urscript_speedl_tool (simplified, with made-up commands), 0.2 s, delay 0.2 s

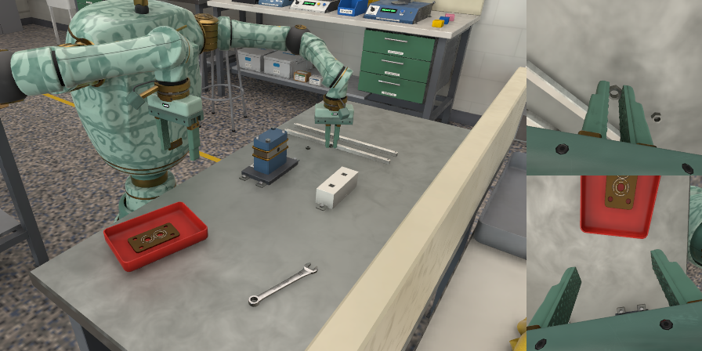R -179 417 808, 0 100 0, -83 0 56, 74. L 209 586 1170, 0 100 0, -100 0 8, 12. Base. Camera 629, 0 51 86, 100 0 0

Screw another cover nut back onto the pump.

right: speedl(in_tool([0.000, 0.000, 0.000, 0.00, 0.00, 0.00]), a=5)
right: rq_move(84)
left: speedl(in_tool([0.007, 0.057, -0.153, -0.01, -0.03, -1.89]), a=5)
left: rq_move(255)
set_base([0.000, 0.000, 0.00])
